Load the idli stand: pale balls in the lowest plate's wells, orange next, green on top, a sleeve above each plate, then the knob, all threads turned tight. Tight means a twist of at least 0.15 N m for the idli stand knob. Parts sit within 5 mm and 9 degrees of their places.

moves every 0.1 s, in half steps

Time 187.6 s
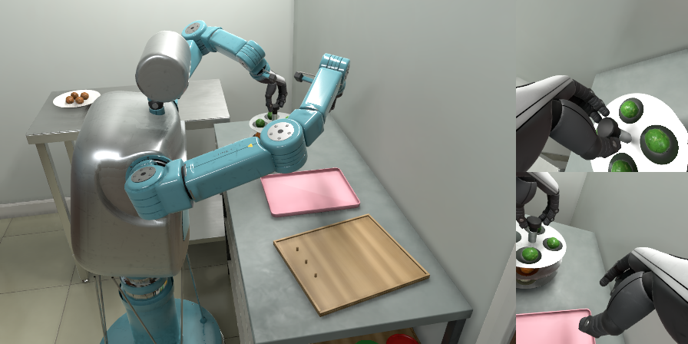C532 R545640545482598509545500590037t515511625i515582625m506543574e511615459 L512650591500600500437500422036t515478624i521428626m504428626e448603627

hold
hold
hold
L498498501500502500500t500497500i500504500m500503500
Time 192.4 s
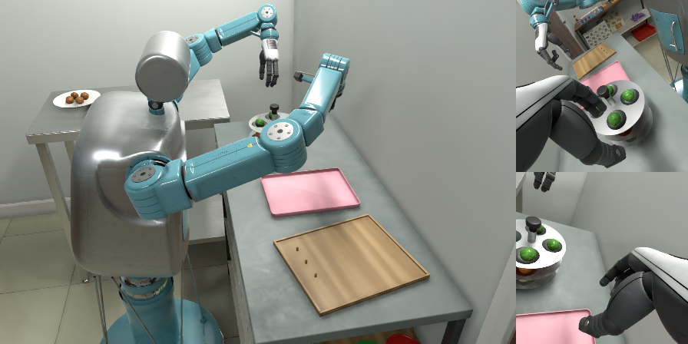C532 R545640545482598509545500590037t515511625i515582625m506543574e511615459 L505638621483598493467501595060t515490624i521416626m504415625e445615634

L494500528499490506500
L499500511501496502500
hold
hold
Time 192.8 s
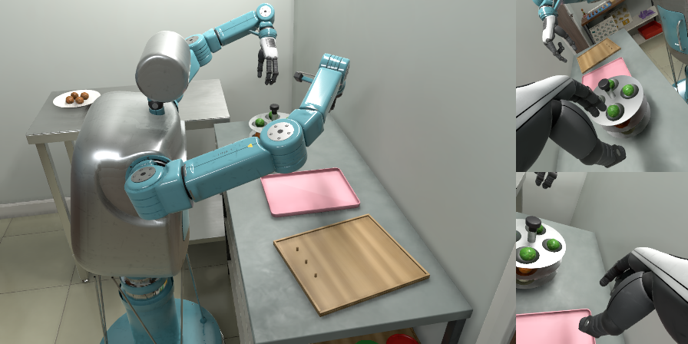C532 R545640545482598509545500590037t515511625i515582625m506543574e511615459 L504638626481598492460500592060t515490624i521416626m504415625e444615634

hold
hold
hold
hold
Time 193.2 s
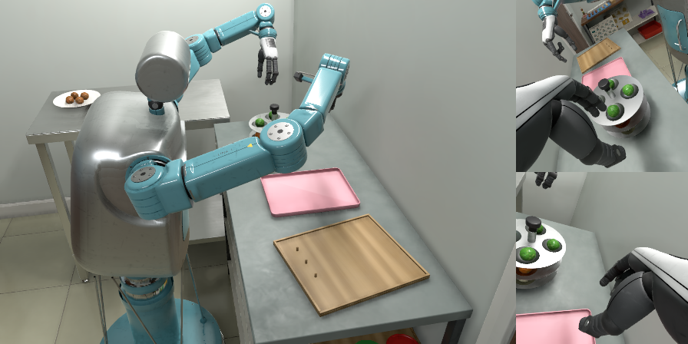C532 R545640545482598509545500590037t515511625i515582625m506543574e511615459 L504638626481598492461500592060t515490624i521416626m504415625e444615634

hold
hold
hold
hold
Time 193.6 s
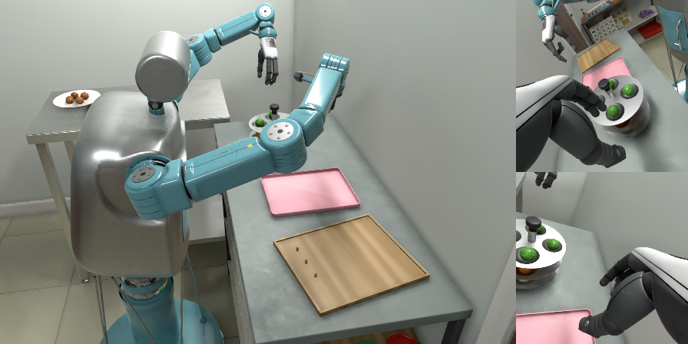C532 R545640545482598509545500590037t515511625i515582625m506543574e511615459 L504638626481598492461500592060t515490624i521416626m504415625e444615634

done
